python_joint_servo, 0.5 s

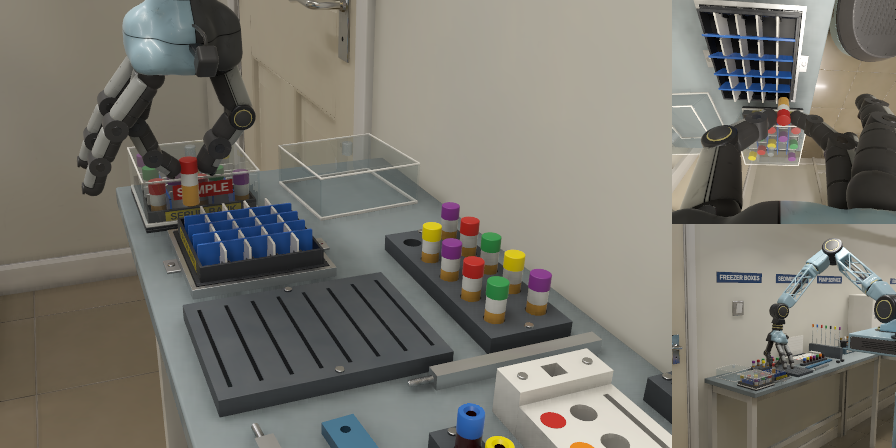R joints 19 52 50 117 -57 36 -109, 599 237 103, 0 13 -99, -100 5 1, 15, tips 0 -21 175, 30 100 174, 0 17 177, -30 101 174. Torso joints 592. Camera 439 -536 370, 36 84 -41, 92 -39 1
arm.servo_j([0.328, 0.900, 0.874, 2.042, -1.000, 0.628, -1.908])
arm.gripper.move(0.015)
arm.move_thumb(0.000, -0.021, 0.175)
arm.move_index(0.030, 0.100, 0.174)
arm.move_middle(0.000, 0.017, 0.177)
arm.move_ring(-0.030, 0.101, 0.174)
torso.move(0.592)

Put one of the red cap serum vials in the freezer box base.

arm.servo_j([0.315, 0.913, 0.853, 2.039, -1.018, 0.612, -1.899])
arm.gripper.move(0.000)
arm.move_thumb(0.000, -0.017, 0.174)
arm.move_index(0.030, 0.101, 0.174)
arm.move_middle(0.000, 0.012, 0.175)
arm.move_ring(-0.030, 0.100, 0.174)
